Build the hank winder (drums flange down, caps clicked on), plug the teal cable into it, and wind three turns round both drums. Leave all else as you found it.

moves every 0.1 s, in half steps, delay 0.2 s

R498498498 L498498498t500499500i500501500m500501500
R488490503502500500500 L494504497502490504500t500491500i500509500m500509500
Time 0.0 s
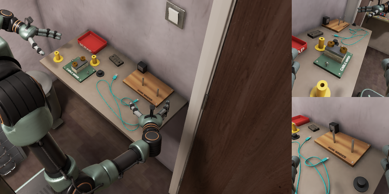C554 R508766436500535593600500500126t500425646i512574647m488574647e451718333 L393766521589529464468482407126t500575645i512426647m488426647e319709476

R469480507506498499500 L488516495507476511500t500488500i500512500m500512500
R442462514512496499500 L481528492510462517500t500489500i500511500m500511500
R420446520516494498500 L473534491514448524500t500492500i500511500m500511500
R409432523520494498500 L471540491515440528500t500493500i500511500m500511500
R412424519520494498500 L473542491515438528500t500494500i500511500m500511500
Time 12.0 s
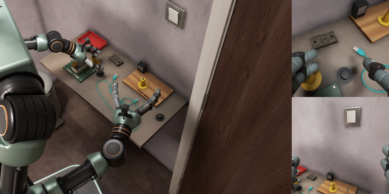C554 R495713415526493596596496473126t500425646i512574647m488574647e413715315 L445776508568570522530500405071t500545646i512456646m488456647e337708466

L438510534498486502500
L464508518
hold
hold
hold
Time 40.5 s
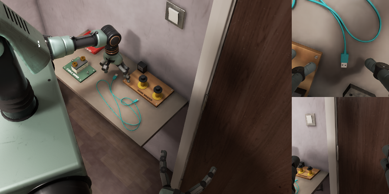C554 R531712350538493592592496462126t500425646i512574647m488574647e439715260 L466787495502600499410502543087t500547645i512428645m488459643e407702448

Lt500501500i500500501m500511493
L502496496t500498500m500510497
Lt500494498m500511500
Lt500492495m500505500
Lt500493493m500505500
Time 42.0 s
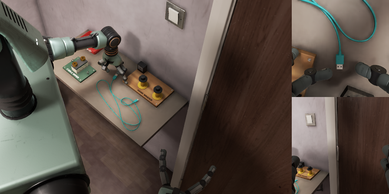C554 R532713349538493592592496461126t500425646i512574647m488574647e439715260 L467788494500600500410500544057t500530633i512429648m488483630e409703447

L498544496i500510499m500497501
L498548496i500515501
L496548498503498510500i500519503
L496544498i500522505
Lt500506505i500525506
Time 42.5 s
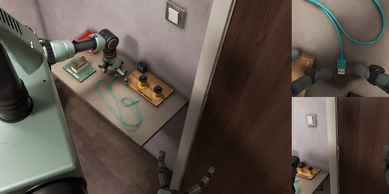C554 R531712348538493592592496461126t500425646i512574647m488574647e439715260 L467792494507600498411507544054t500527629i512430641m488481631e411704446

Lt500512507i500525506
Li500525505
Li500525503
Lt500502501
Li500526501
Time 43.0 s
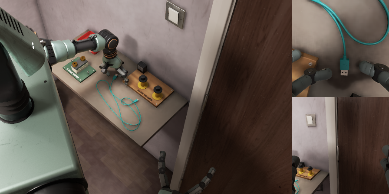C554 R532712348538493592592496461126t500425646i512574647m488574647e439715260 L469792494508600497411509545063t500538636i512435639m488481631e411704446

L486534503i500531494
L486522503i500536492
L481504504i500535493
L494476503i500522495
L498452500i500513499
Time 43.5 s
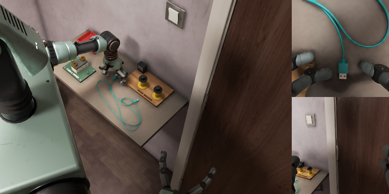C554 R533713349538493592592496461126t500425646i512574647m488574647e439715260 L467794494502600498410503544047t500537636i512466632m488481631e412705445

L499456494t500498499i500505499m500501499
Lt500489495i500504498m500506497
Lt500496495i500504500m500500501
Lt500489495m500499501
Lt500491497
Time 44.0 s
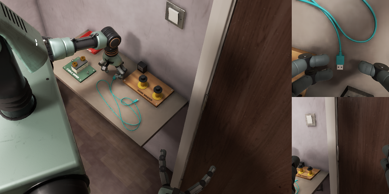C554 R532713349538493592592496461126t500425646i512574647m488574647e439715260 L467787494500600500410500544033t500531632i512479630m488483630e408703447

L498498500
Lt500495499m500499500
L498500498t500497499i500503499m500502499
L498518498t500498500i500501500m500499500
L500534498t500497499i500503499m500503499
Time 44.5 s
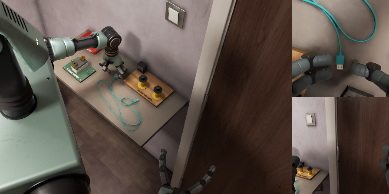C554 R532713349538493592592496461126t500425646i512574647m488574647e439715260 L467787494499600500410499544023t500522629i512481630m488482630e409703447

L500538498t500499500i500499500m500499500
L500534500
L498524498
L498516498
L498508496
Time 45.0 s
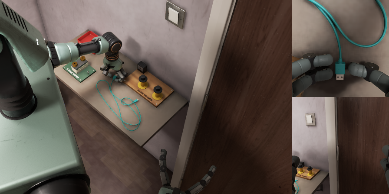C554 R532713349538493592592496461126t500425646i512574647m488574647e439715260 L467796494500600500410500544021t500520629i512481630m488482630e414706444

Lm500499501
Li500500501
Lt500500501m500498502
Lt500495501i500504501m500503501
Lm500504501
Li500505500m500505500
L498502498t500497500i500505500m500505500
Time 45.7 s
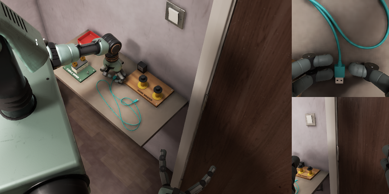C554 R532713349538493592592496461126t500425646i512574647m488574647e439715260 L467797494500600500410500544015t500516629i512484631m488485631e414706444

Lt500502500i500505500m500499500
Li500505500m500499500
Li500505500
Li500504500
Li500504501
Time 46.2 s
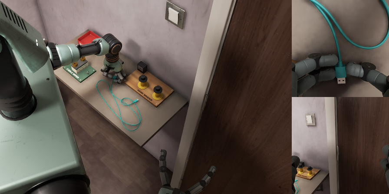C554 R532713349538493592592496461126t500425646i512574647m488574647e439715260 L467797494500600500410500544011t500517629i512491630m488486630e414707444

Li500504501
Lt500497500i500501500m500501500
L496504500t500495499i500501499m500503499
hold
L498502498i500502499
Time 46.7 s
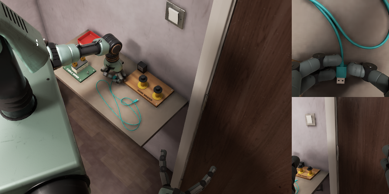C554 R532713349538493592592496461126t500425646i512574647m488574647e439715260 L467797494500600500410500544009t500516629i512493630m488486630e414706444

L498502498
hold
hold
L498486498t500495498i500503499m500504499
L500476498t500492496i500506497m500507497
L506470501500504500500t500487493i500510494m500510495
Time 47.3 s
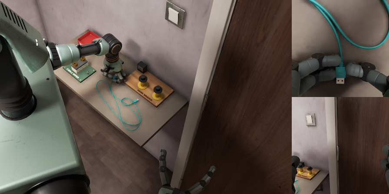C554 R532713349538493592592496461126t500425646i512574647m488574647e439715260 L467797494500600500410499544009t500515629i512493630m488487630e414706444

L516474500500510498500m500511495
L540476504500522498500i500510494
L562480506500532498500t500491495i500508496m500508496
L574484508500536498500m500508496
L576484506502538498500
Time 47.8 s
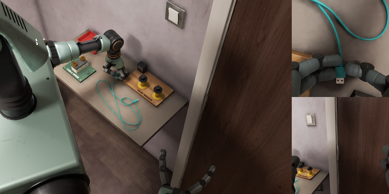C554 R532713349538493592592496461126t500425646i512574647m488574647e439715260 L472791495501600500415500553007t500514629i512493630m488487630e418706445

L564486505502534498500
L550488503502526498500
L526492501500514498500
hold
hold
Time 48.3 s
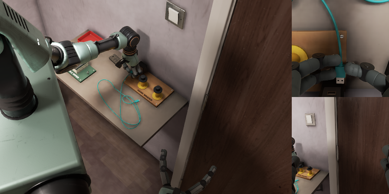C554 R532713349538493592592496461126t500425646i512574647m488574647e439715260 L489788497502600501433501574007t500514629i512493631m488487630e432706445

hold
hold
L506496501500500500500
L512496501
L514496501498500500500
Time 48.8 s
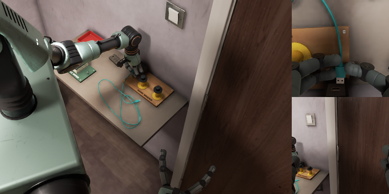C554 R532713349538493592592496461126t500425646i512574647m488574647e439715260 L489788497502600500434501575007t500514629i512493631m488487630e433706445

L512496501
L510496503
hold
L502498500
hold
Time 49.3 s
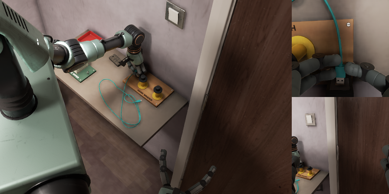C554 R532713349538493592592496461126t500425646i512574647m488574647e439715260 L492787498502600499434502575007t500514629i512493631m488487630e437704445

L500498500
hold
L500498500
hold
L502496502
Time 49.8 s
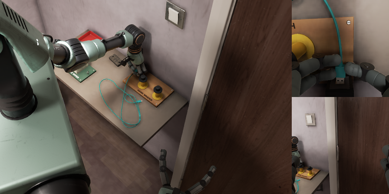C554 R532713349538493592592496461126t500425646i512574647m488574647e439715260 L493788498502600499434502575007t500514629i512493631m488487630e438704445

L504496502
hold
Lt500489494i500509495m500509496
Lt500488493i500510494m500510495
Lt500487492i500511494m500512494
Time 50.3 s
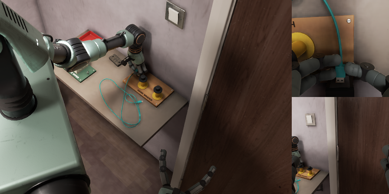C554 R532713349538493592592496461126t500425646i512574647m488574647e439715260 L493787499502600499434502575007t500514629i512493631m488487631e439704445

L502498502t500486491i500512493m500513493
L506496503500496500500t500485490i500513492m500514493
L510496505500492502500t500484490
L511496509
L514494516i500513492
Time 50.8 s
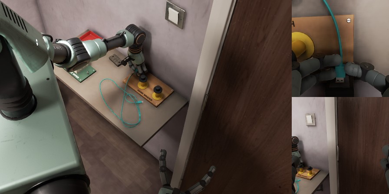C554 R532713349538493592592496461126t500425646i512574647m488574647e439715260 L493787499502600499432502574006t500514629i512493631m488487631e441703445

L516494518
L518492520
L518492518
hold
hold
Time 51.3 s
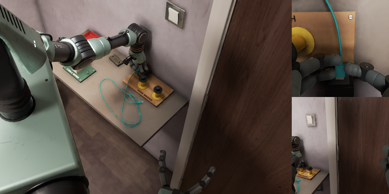C554 R532712348538493592592496461126t500425646i512574647m488574647e439715260 L495787500501600498431502573006t500513630i512493631m488487631e446700447

hold
hold
L507496509
L504496504
L500498500500500500500
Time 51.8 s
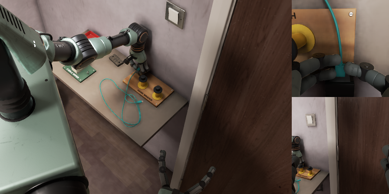C554 R532712348538493592592496461126t500425646i512574647m488574647e439715260 L495787500501600498431502572006t500514630i512493631m488487631e445700446

L496498496
L496498496
hold
Lt500485490i500513492
Lt500486491i500512493m500513493
